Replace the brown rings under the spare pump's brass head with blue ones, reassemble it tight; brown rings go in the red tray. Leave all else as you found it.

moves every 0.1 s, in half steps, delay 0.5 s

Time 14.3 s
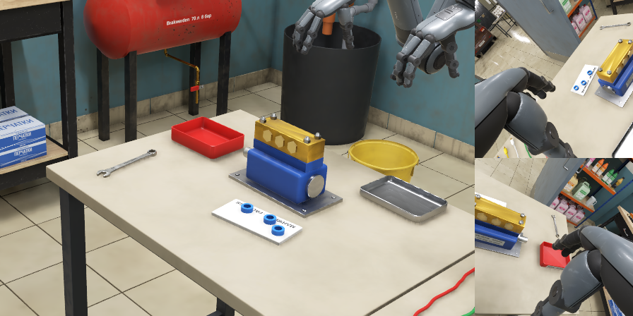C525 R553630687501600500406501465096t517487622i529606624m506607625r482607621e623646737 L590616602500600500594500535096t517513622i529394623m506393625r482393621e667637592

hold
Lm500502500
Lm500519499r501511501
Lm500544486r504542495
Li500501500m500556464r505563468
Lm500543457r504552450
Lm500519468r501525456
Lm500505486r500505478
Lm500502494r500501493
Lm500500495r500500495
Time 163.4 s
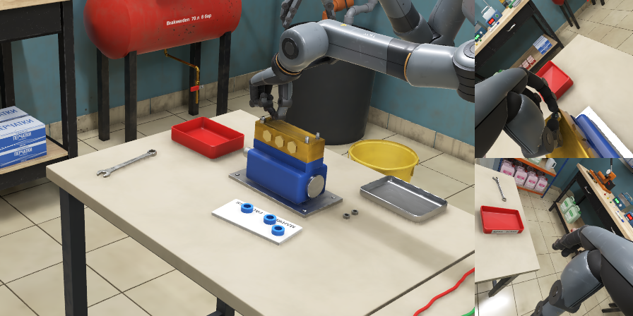C525 R546630732501600500400501501096t517487622i529606623m506607625r482607621e629646753 L522660648501600499565499424001t515467608i525443609m506456569r487460561e609606577

L503500501498446501500t500502500i500498500
L501500502500492500500t500503500i500497500
L499502498500546500500t500504500i500497500
L497502499500586500500t501504500i500495500m500500502r500500502
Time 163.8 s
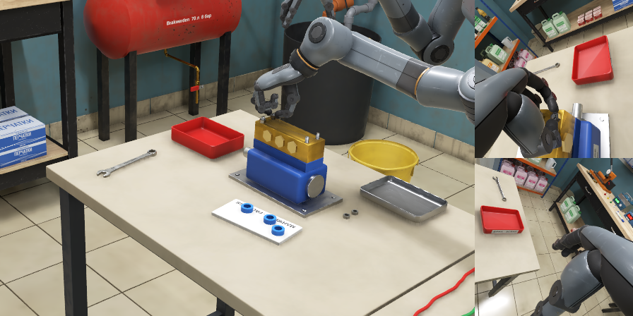C525 R546630732501600500400501501096t517487622i529606623m506607625r482607621e629646753 L523660648500600500598500479001t514467608i525443609m506456567r487459558e613619583

L497500499500600500500t502502500m500500504r500500504
L498498501500602500500t502501500m500500505r500500505
L498498504502602499500t502500500m500500504r500500504
L498498504502602499500t502496500i500504500m500500503r500500503
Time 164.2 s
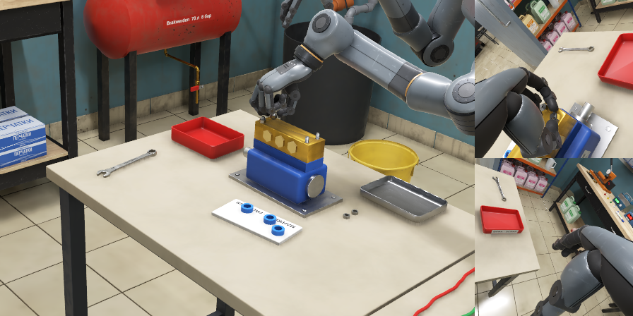C525 R546630732501600500400501501096t517487622i529606623m506607625r482607621e629646753 L523660648500600500595500530002t514468608i525442609m506456568r487460560e612625591

L497498502503600501500t501495500i499505500m500500502r500500502
L498498501503598501500i500505500
L500498504502600499500t500502500i499505500
L501496506502592499500t501499499i500504498
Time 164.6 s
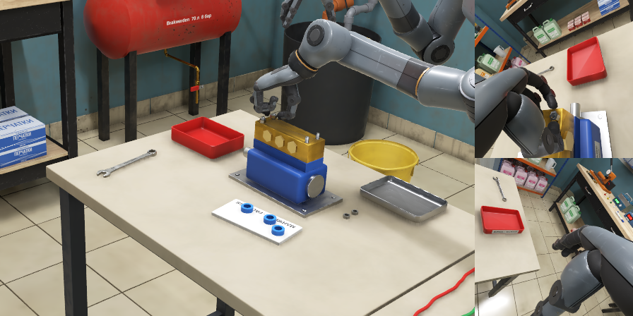C525 R547630732500600500400500501096t517487622i529606623m506607625r482607621e629646753 L523661648500600499592499461009t516472608i525437609m506456572r487460563e613615579

L500496504502558499500t501492496i499510494m500500497r500500498
L500498500502512499500t502484492i499514490r500500497
L501500497500456500500m500500497
L500502496499416498500t503483492i499516490m500500497r500500497
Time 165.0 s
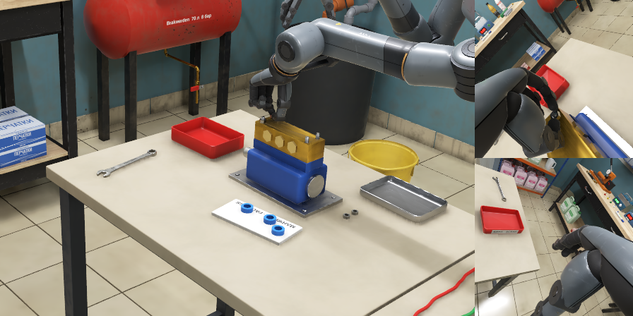C525 R546630732500600500400500501096t517487622i529606623m506607625r482607621e629646753 L522661648500600499550499413004t517468608i525440609m506456575r487460566e605604578

L501502495499402498500t503482491m500500497r500500497
L502502496500404500500i499517489m500500497
L503502498501404502500m500500497r500500497e547534488
L504502500501404502500
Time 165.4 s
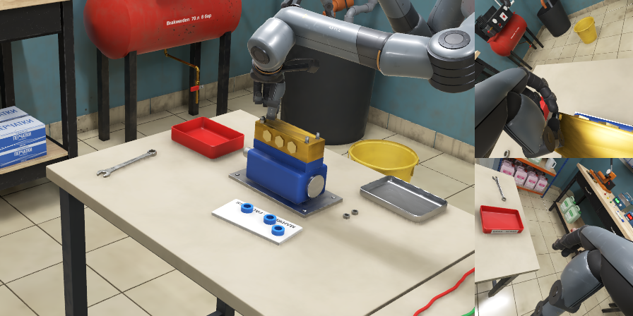C525 R546630732501600500400501501096t517487622i529606623m506607625r482607621e629646753 L522660649500600500501500400001t517467607i525444608m506456573r487460565e598603584

L504502500500400500500t504482490m500500497r500500497
L504502500500398500500t503485493i499514491
L504502500500398500500t501494498i499506497m500500499r500499500
L505502501500404500500t500501500i500499500m500500502r500500502
